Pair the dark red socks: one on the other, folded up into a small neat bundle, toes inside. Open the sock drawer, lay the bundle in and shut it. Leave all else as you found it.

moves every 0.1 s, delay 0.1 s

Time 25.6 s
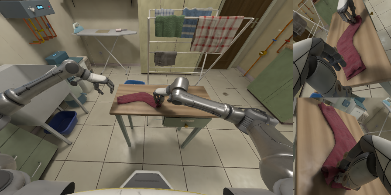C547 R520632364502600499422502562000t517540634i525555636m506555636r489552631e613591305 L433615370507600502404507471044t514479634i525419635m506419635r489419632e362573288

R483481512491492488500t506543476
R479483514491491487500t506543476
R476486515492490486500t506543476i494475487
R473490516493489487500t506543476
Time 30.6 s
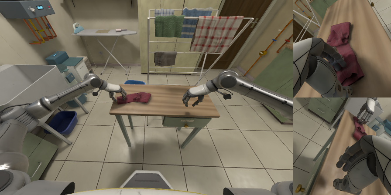C547 R573621346500600501401500516025t515530634i525571635m507572635r489572632e647569272 L449638375507600503404507471044t514480634i525419635m506419635r489419632e372587296

R514501495499499500500
hold
hold
Lt500498499
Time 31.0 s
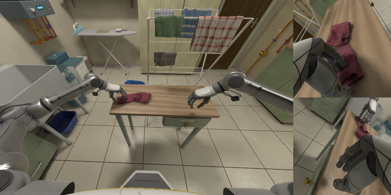C547 R577621345500600500401500516025t515530634i525571635m507572635r489572632e648568269 L449638375506600502404507471044t514480634i525419635m506419635r489419632e372587296

Rt500499500i500502500m500501501r500502500 Lt501497500m500501500r500502500
R499500497t499495500i500505500m500505501r500505500 L501501499t501495500i500504500m500505500r500506500
R498502494t499493500i500507500m500507500r500507500 L502501499
R496504491 L503502500t501495500i500504500m500505500r500506500
R494505488 L503502500t501495500i500504500m500505500r500506500
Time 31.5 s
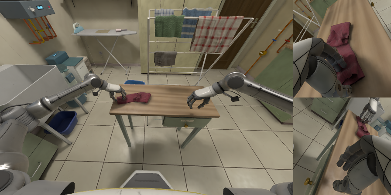C547 R577622343500600500401500516036t514525634i525577635m507577635r489578632e649568268 L450638375507600503404507471038t514477634i525423635m506423635r489424632e373587297

R492507484 L503502500m500505500r500506500
R492510482501500499500e503499492 L503502500t501495500i500503501m500505500r500506499
R493512481502500499500 L503502500t501494500i500503501m500505500r500506499
R495514481502499499500 L503502500t501494500i500504500m500505500r500506500
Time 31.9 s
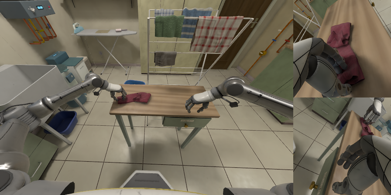C547 R574626337501600501401501516039t514523634i525578635m507579635r489579632e650568264 L451638375506600502404507471030t514475634i525427636m506429635r489432631e374587298

R497516480503498498500 L503502499t501494500i500506500m500505500
R498518480504498497500 L503502500t501493500i500506500m500506500r500505500
R498518481505497496500 L504502500t501493500i500505500m500506500r500505500
R498518483505497496500 L503502500t501493500i500506500m500506500r500505500
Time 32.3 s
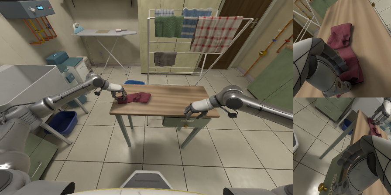C547 R572634329505600506401504513039t514523634i525578635m507579635r489579632e651569259 L452638376507600503404507471018t515469635i525434636m507435636r489438631e374588298

R498518486506496495500 L503502499t501493500i500506500m500506500r500505500
R498518488507496495500 L503502499t501493500i500506500m500506500r500506500
R499518490508496494500 L502502500t501493500i500506500m500506500r500506500
R499519492509495493500 L502502500t501492499i500506499m500506499
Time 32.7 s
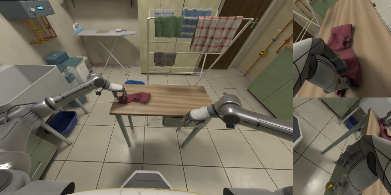C547 R572642323511598516401510508039t514523634i525578635m507579635r489579632e651574254 L454638376507600503404507471005t516463635i525441636m507442636r489445632e375588299

R498518493509494493500 L502502499t502491499i500507499m500506500
R498518493509495493500 L502502499t502488496i499505498m500503498
R498518493509495493500 Lt504471489i496514494m499508496
R498518494509495493500 Lt506456478i494522489m499513493
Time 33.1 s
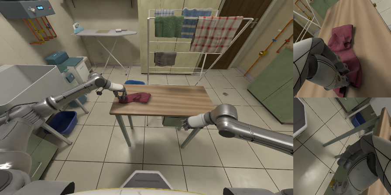C547 R572650321520593530402520503039t514523634i525578635m507579635r489579632e650582250 L455638377507600503404507471000t516461636i525445636m507445636r489448632e376588299

R499516495509495494500 L500502499t507452474i494526487m499515492
R499513495509495494500 Lt507453474i494526487
R498510496509495493500 Lt507453474
R497507498509495493500 L500501499t507453474
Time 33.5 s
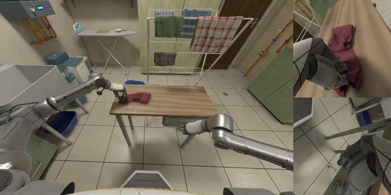C547 R572657320525586544404529498039t514523634i525578635m507579635r489579632e648590246 L455638377507600503404507471000t517459635i525445636m504447635r489448632e376588300

R497505500509495494500 L500500499t507453474
R498504500509495494500 L500499499t507453474
R498503499509495493500 L501496499500500501500t507454474
R498503499508495493500 L502493500499500503500t507454474
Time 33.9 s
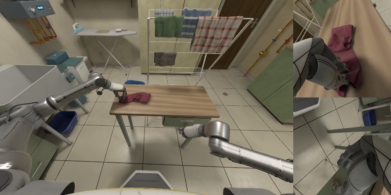C547 R571658320530577557408539496039t514523634i525578635m507579635r489579632e646596242 L455637377507600502404507471000t517459635i525444636m504447635r489449631e376588300

R498504499508495494500 L506486501498501506500t507454474
R498504500509495494500 L510480502498502508500t507454474
R498504499509495493500 L516476503498505511500t507454474
R498504499508496494500 L519476504497508513500t507454474
